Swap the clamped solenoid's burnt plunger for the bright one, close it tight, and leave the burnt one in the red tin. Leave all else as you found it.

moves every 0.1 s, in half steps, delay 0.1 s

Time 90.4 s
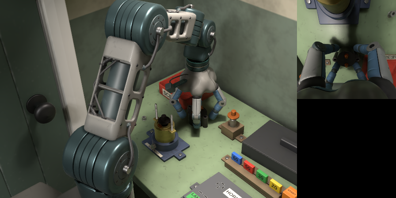C536 R525684482500600500515500599064t500458657i541500657m500542657r459500657e491586428

R500476500
R500450500
R500424500
R498404499
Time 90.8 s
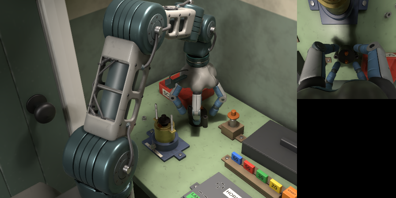C536 R525678482500600500515500599065t500458657i541500657m500542657r458500657e490584426

R497392497
R481400482
R457424455
R435454434
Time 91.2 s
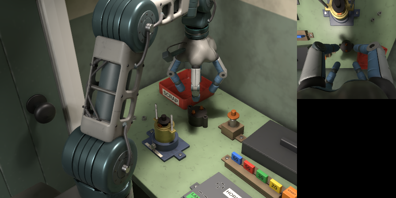C536 R524658481500600500515500599065t500458657i541500657m500542657r458500657e486580421

R424480423
R421498423
R426504427
R443512444
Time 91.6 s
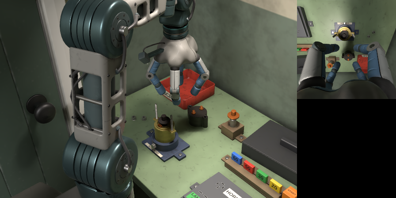C536 R509652466500600501515499599065t500458657i541500657m500542657r458500657e475573403

R469522468
R489524488
hold
hold
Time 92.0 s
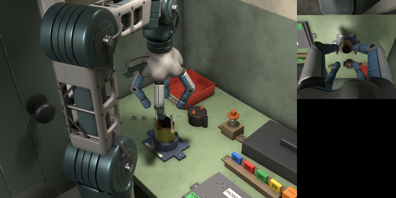C536 R501655458500600500515500599065t500458657i541500657m500542657r458500657e470572395

R500500500
hold
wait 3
R500508500t500512500i488500500m500488500r512500500
R498520499
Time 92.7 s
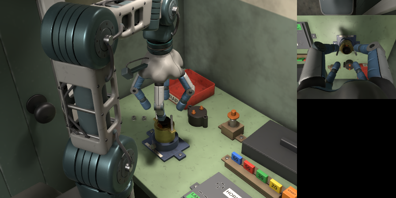C536 R501656458500600500515500599065t500458657i541500657m500542657r458500657e470572396

R498530499t500512500i488500500m500488500r512500500
R499532502501500498500t500502499i496500499m500496499r504500499
R499528502t500506498i492500497m500491497r508500497
R498520499t500502499i497500499m500497499r503500499
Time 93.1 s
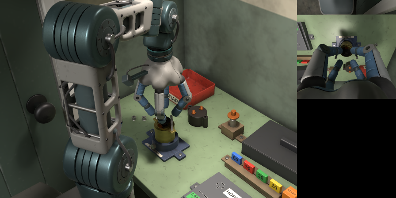C536 R501661458500600500515500599040t500471657i529500657m500529657r471500657e471572397

Rt500505499i493500498m500493498r507500498
R501502498t500507498i490500496m500490496r510500496
Rt500499502i502500502m500502502r498500502
Rt500499501i500500501m500500501r500500501
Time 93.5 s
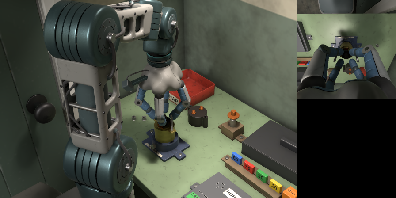C536 R501664458500600500515500599027t500476656i522500655m500522655r478500655e471572397

R500500500t500496502i507500503m500507503r494500503
Rt500504501i499500502m500498502r501500502
Rm500498501
Rt500505500i497500501m500496501r503500501
Rt500506500i495500500m500495500r505500500
